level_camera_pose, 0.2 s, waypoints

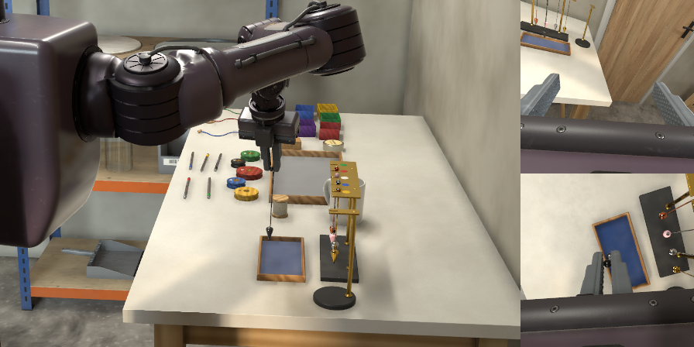R 41 547 1605, 10 93 36, 96 0 -26, 9. L -404 534 1521, 93 17 -32, -27 -28 -92, 110. Camera 750, 1 33 94, 100 -3 0
R510637651510593536596500474009 L399634630593517468473472408110

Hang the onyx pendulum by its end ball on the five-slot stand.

R520637659514592535593500464006
